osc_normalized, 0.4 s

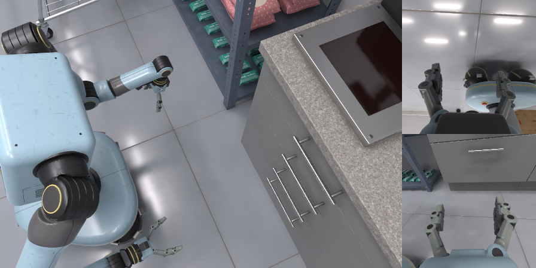R 299 -340 163, 95 11 -29, 11 -99 -3, 97. L 432 241 112, -31 0 -95, 0 -100 0, 104. Camera 334 -520 1443, 16 36 -92, 92 -40 0

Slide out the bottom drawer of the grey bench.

[0.367, -0.026, 0.066, 0.358, -0.055, -0.240, -0.71, 0.002, 0.000, 0.002, 0.000, 0.000, 0.000, -1.00]
